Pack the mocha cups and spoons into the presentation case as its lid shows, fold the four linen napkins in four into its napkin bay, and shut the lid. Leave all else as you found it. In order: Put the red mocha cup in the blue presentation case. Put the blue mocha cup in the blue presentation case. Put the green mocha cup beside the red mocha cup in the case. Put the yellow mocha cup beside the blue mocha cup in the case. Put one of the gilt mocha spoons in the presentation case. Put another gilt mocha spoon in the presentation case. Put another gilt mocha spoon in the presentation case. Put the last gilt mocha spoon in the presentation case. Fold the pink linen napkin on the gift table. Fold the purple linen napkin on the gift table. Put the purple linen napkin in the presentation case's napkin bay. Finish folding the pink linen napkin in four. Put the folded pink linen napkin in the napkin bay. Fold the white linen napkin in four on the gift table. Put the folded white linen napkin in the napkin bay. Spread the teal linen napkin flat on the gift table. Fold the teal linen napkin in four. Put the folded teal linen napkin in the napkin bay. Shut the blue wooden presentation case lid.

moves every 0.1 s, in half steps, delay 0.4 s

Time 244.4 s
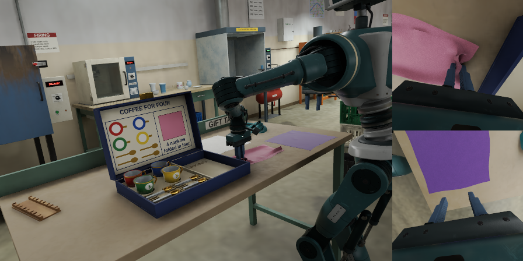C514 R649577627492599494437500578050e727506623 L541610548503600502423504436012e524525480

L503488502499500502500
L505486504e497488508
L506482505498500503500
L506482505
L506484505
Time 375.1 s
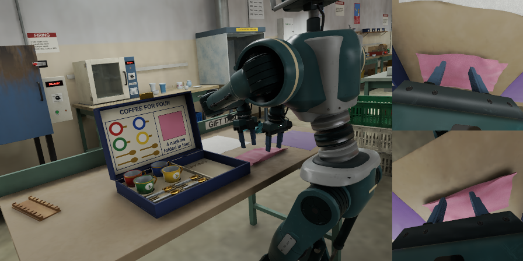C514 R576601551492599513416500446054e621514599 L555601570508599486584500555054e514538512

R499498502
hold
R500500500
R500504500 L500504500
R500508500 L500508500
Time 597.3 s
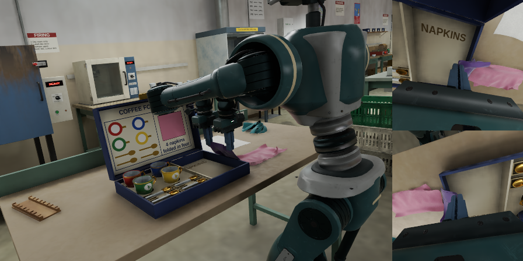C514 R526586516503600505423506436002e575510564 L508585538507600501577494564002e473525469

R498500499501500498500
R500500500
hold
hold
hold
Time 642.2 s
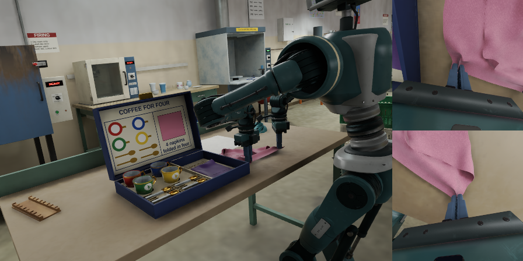C514 R589606569500600499510501600002e646529612 L549609543502600499577499563004e508540481

hold
hold
hold
hold
R503492502501498498500 L495492496e496488502
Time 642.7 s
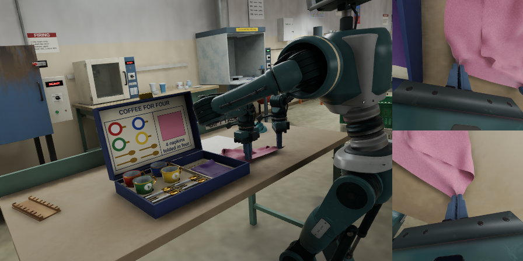C514 R589606569500600499510501600002e646529612 L549606543502600499577499563002e507538481

R502480504501496498500 L497478498499498502500
R501460506501494498500 L498460499499494502500
R502444507500494497500 L501444498497492500500
R502434507497492498500 L503434500497492500500
R502430507497490498500 L504430501497492500500
R502430507498492496500 L506428499497492500500
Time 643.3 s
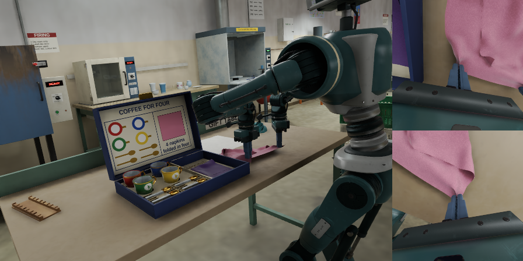C514 R589604569500600499508501600002e646528613 L549604543502600499577499564002e507537481

R505430504498494496500 L508428499498492499500
R506430502498496496500 L510430497497496498500
R507432500498498496500 L512432494495498496500
R510432500495498496500e508460503 L515432493495500496500
R511432498495500496500 L515432493495500496500
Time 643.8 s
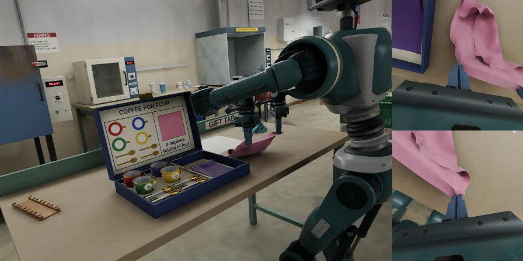C514 R589588570501600498501502600002e648519614 L550588543502600498572500569002e505530483

R512432497496500495500 L515432493495500496500
R514434495496500495500 L516434492495500496500e501464516
R516436492495500496500 L520434487495500496500e499446512
R520438487495500496500 L523436482495500496500e498442506
R523438482496500495500e501480498 L525438479495500496500e501454506
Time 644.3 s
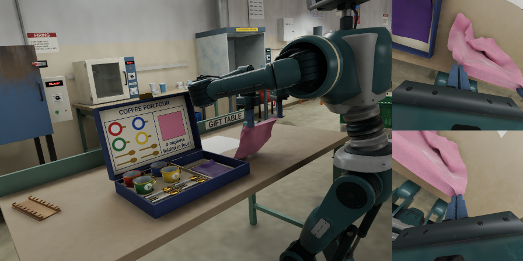C514 R591569571504600495500505600002e651510615 L553569542505600495571500571002e504523486

R523440479496500495500e505470496 L527440477496502495500e501452506
R524444478 L525444476495502496500e503444500
R521446481495500496500 L524446478495500496500
R518460486 L519458484
R512476491 L513474490
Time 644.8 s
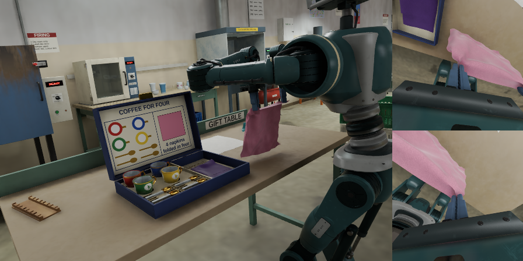C514 R596550567508599491500509600002e653501615 L559550538508599491571500571002e504508488

R505488496 L505488494498500499500
R501496498
hold
hold
hold
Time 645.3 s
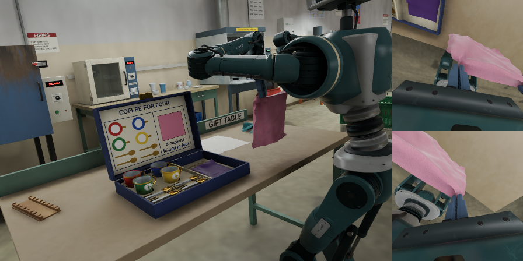C514 R600540564510599488500512599002e654496614 L564540534510599489571501571002e505501488

hold
hold
hold
hold
hold
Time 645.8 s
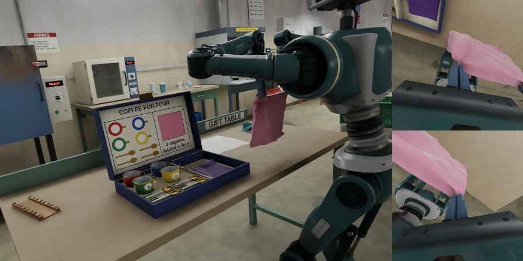C514 R600540563510599488500512599002e654496614 L564539533511599488571501571002e505501488

hold
hold
hold
R495500506 L495500506502500501500
R488500516 L488500516
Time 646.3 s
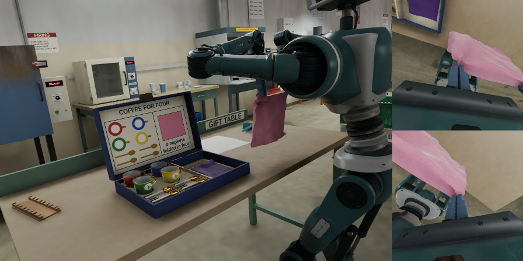C514 R600540563510599488500512599002e654496614 L564540533511599488571501571002e505501488

R477502528503500502500 L477502528503500502500
R469502539505500504500 L467504538504500505500e502488501
R464502545506500505500 L462502544505500506500e504476501
R463502547506500505500 L461500546506500505500e505482504
R462502549506500505500 L460502548506500505500e504494508
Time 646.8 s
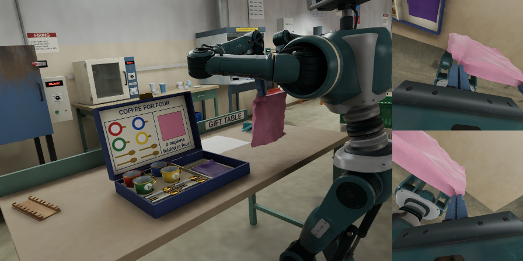C514 R599540565510599488500512599002e654496614 L563539535510599489571500571002e505501489

R460502548506500505500 L460504548506500505500
R462504549506500505500 L460504548505500506500
R463504547506500505500 L460504548505500506500
R463506547505500506500 L461506546506500505500
R463510547505500506500 L461508546505500504500
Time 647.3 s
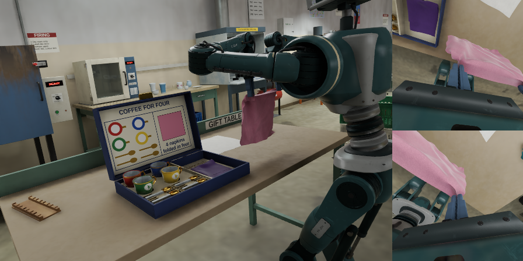C514 R590540576506600493500507600002e652497614 L554540546507600493571500571002e506498490

R463510547505500504500 L461510546504500505500
R462510549505500504500 L461512546505500506500
R462510549506500505500 L461512546506500505500
R463512547506500505500 L461510546506498505500
R464510545506500505500 L462510544504500505500
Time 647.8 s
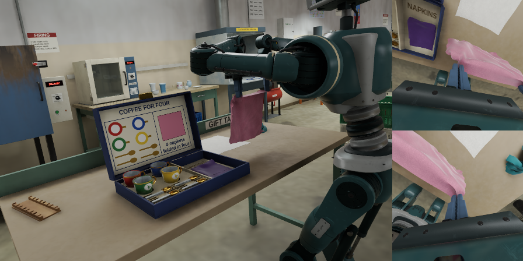C514 R579542589502600497500503600002e649498614 L543542559503600498571500570002e508499494

R466510542505500504500 L465510541504500505500
R475508531505500504500 L472508531
R485504521 L483504520503500502500
R492500511 L491502508
hold
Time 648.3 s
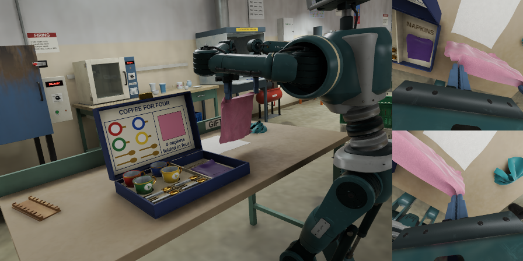C514 R569545601498600502500498600002e644500613 L533545571499600502571500571002e510500499

hold
hold
hold
hold
hold
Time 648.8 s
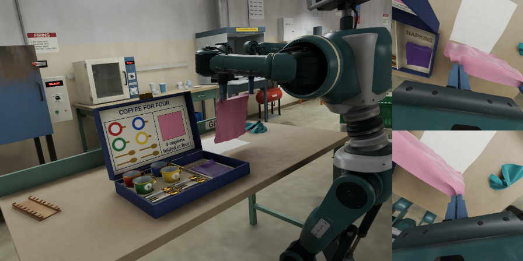C514 R565546606497600503500497600002e641500612 L529546576497600504571499570002e511500501

L500500500
hold
hold
hold
hold
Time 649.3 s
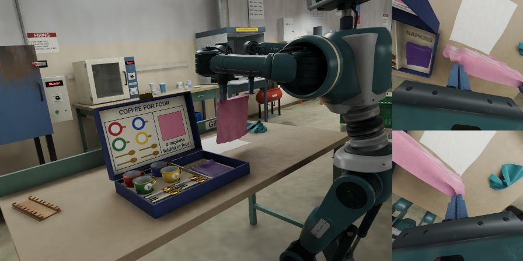C514 R565546606497600503500496600002e641500612 L529546576497600504571499570002e511500501

hold
R503506500 L501506498
R504514498 L502514497
R506526495 L505526494
R508534489502500501500 L508534489500500503500
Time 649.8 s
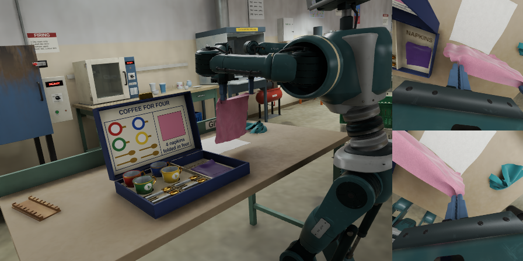C514 R565546606497600504500496600002e641500612 L529546576497600504571499571002e511500501

R512538487e514512505 L511536486
R515536483e512506504 L513536482
R516534482e512510504 L515536479
R518534479 L517534477
R521534478 L518532476
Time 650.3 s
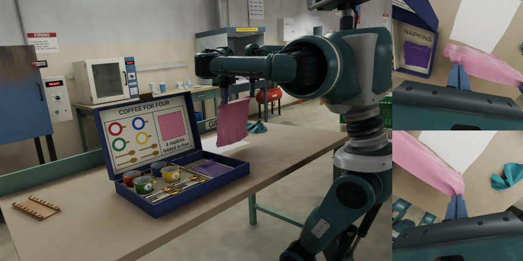C514 R566551605496600504500496600002e643503613 L530551575496600504571500570002e510503500

R522532477 L519532477
R521532475 L519532477
R521532475 L519532474
R521532475 L520532473
R519530477 L521530475
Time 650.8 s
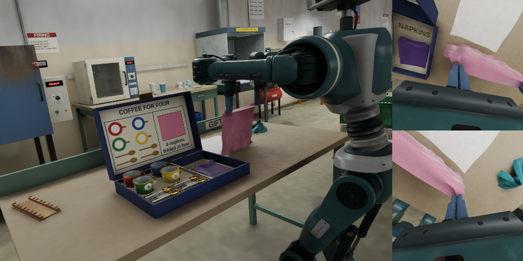C514 R571560599496600504500496600002e646506614 L535560569496600504571500570002e508507497

R521530475 L521530475498500499500
R522530477500500497500 L519532474
R521530475 L519530474
R521530475 L521530475
R523530475 L522530474498500499500
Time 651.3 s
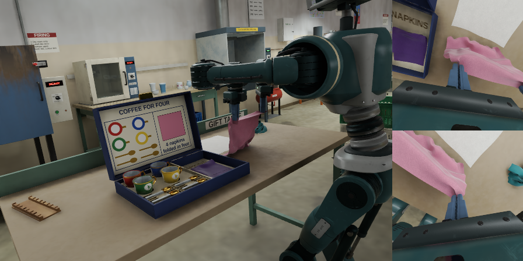C514 R576568593496600504500496600002e650510615 L540568563496600505571500570002e507511494

R523530475498500499500 L522530474e498506493
R522530474 L522530474e498506493
R521530475 L519530474497500500500
R521530475 L520530473
R523530475498500499500 L522528474498500499500
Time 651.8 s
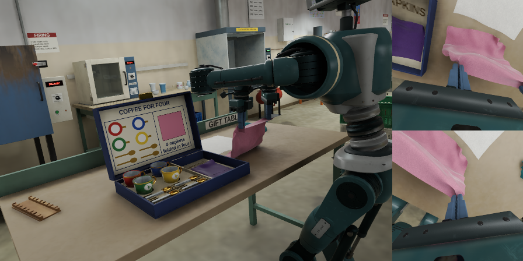C514 R582576586497600504500496600002e652513615 L546576556497600504571499570002e506515491

R523528475 L522528474
R523528472500500497500 L523530472498500499500
R523528472500500497500 L521528471
R523528472 L521528471498500499500
R525528473498500499500 L522526474497500498500
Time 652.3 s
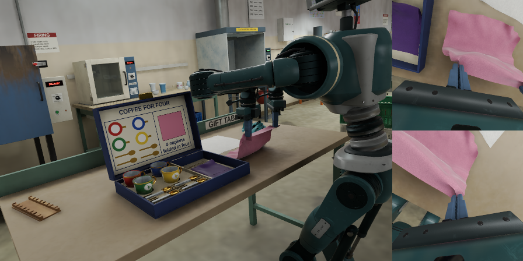C514 R588584579497600502500498600002e653518615 L552584549498600503571500570002e505518490

R523526475 L523528472
R523528475497500498500e500510497 L523528472
R523528472 L523528472498500499500
R523528472 L523528472
R523528472 L522528474
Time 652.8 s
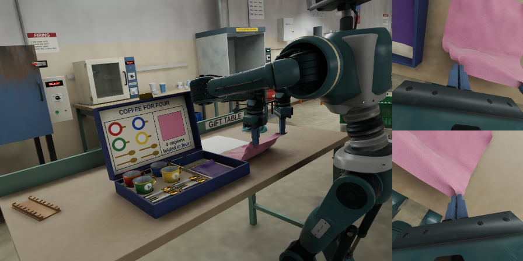C514 R594591572499600501500499600002e654522615 L558591542499600501571499570002e505523488

R522526474 L520528473
R522528474 L520528473
R521526475 L522526474
R521524478 L521524475
R516518482 L514518481
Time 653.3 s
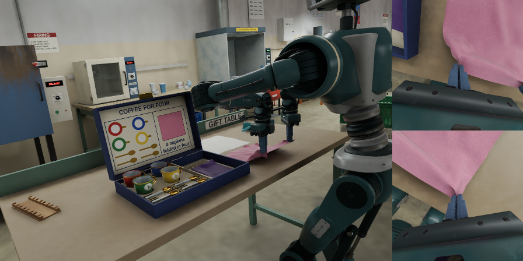C514 R600598565500600500500500600002e654527614 L564598535500600500571499570002e506528488

R511512488 L510512487
R506506495
L501502498
hold
hold
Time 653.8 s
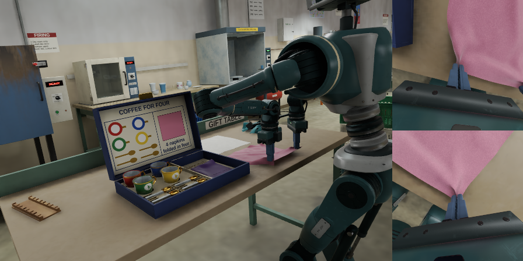C514 R605605558499600500500500600002e654532613 L569605528501600501571499570002e508533487

R500504500 L498502499499500502500
R500508500 L498506499
R502512501 L500512500
R503514500 L501514498
R503512500 L501512498
R501508498 L500510497
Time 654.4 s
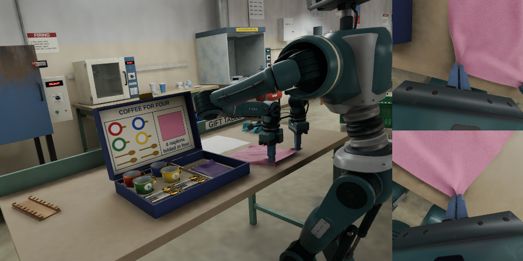C514 R606606557500600500500500600002e654533613 L570606527500600500571500570002e508534487

R500504500
hold
hold
R502500501501500498514 L498500499500500500518
R502502501 L498502499
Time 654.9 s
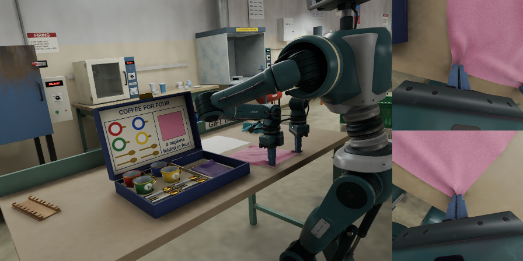C514 R606609557500600499500501600002e655534612 L570609527500600500571500570002e508536487

R502504501 L497504498
R502504501500500500522 L497504498500500500531e497494500
R503502502 L496502495
L495502494
R502502501 L493502492
R502502501 L495502494
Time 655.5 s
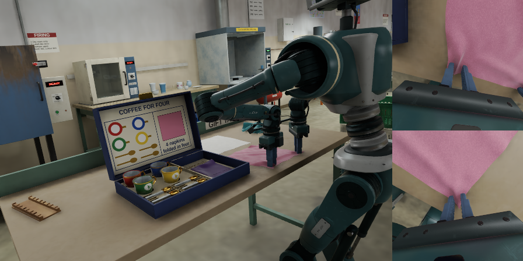C514 R606609557500600500500500600016e654535612 L570609527500600500571500570020e508536486

R504502501 L495502494
L495502494
L494502495
R502502501
hold
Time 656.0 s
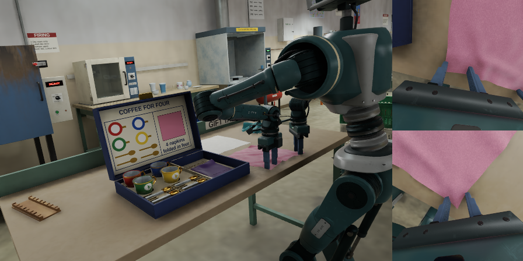C514 R607610558500600500500500600036e655535612 L568609525500600500571499571046e507535485

L498502499
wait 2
R500496500500500500510 L500496500
R500488500 L498488499
R499476502 L497476500
R498466503 L496466502
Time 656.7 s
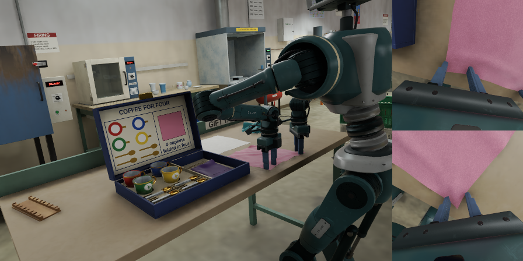C514 R607610558500600500500500600036e656535612 L567609524500600500571499570046e507535483

R495464506500496500500 L494464505500506500500
R494468508500494500500e498470509 L491468506500512500500
R492476511500490500500e496476505 L487476508500524500500
R489482514500486500500e498480503 L483482510500534500500
R487488518500484500500 L482488511500538500500
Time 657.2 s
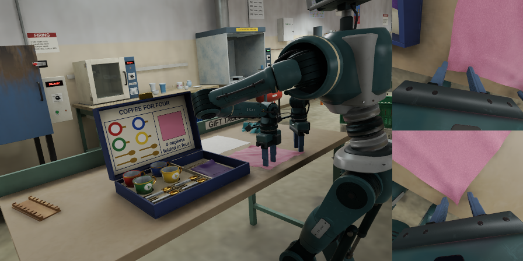C514 R607605558500600500500500600046e656533613 L567605524500600500571500570046e506532483

R486488519500482500500 L482490514500538500500
R487488518500482500500 L482490514500538500500
R487490518500482500500 L480488513500538500500
R487490518500484500500 L480488513500538500500e496474499
R487490518500484500500 L480490513499538502500
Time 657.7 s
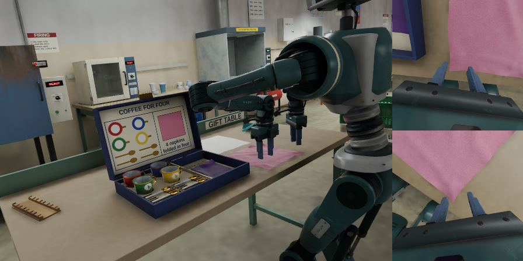C514 R605599562500600500489500599046e656527614 L563599527500600500585500552046e504526482

R487490518500482500500 L482490514499540502500
R487490518500482500500 L482492511500540500500
R485494517500484500500 L483494513501538498500
R484498515499486502500 L482496514501538498500
R484500515500484503500 L483498517501538498500
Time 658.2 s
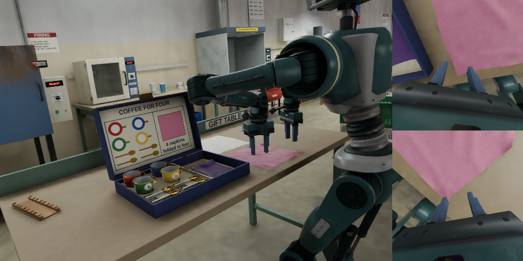C514 R601596566500600500474500596046e656523615 L558596530500600500598500519046e503521482

R485500517500484503500 L484502515503538500500
R485502514498484503500 L485502514503538500500
R484502515498486503500 L485502514503538500500
R484502515499486502500 L485502517504538498500e500490500
R484502515499484502500 L484502515504538498500
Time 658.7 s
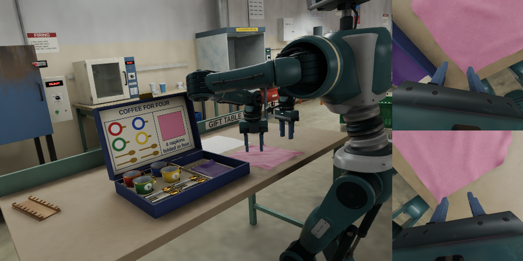C514 R597595571499600499459500591046e656521615 L553595534501600501599499484046e503518481

R485502514498484503500 L484502515503538500500
R485502514499486504500 L485502514501538498500
R484502515499486504500 L487502515501538498500
R485502514499486502500 L487502515503536500500
R490502510499490502500 L490502510503526500500
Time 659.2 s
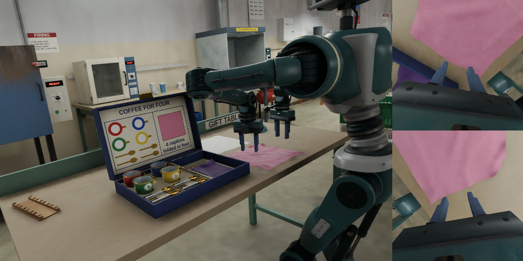C514 R593596575497600497447501585046e656520615 L549595538503600504587499450046e502516481

R494500505499494502500 L492500507501516498500
R498500503500496500500 L496500502501508498500
L499500502
hold
hold
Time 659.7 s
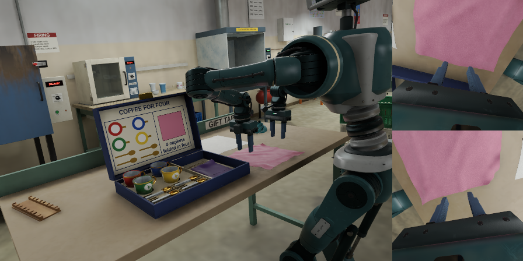C514 R589596578495600496437500578046e656520615 L546596541505600504567500426046e502515481

R501506498 L501506498
R501512496 L502512497
R502524491 L504522495
R501532488500502500500 L505532494500502500500
R501536488 L505536494
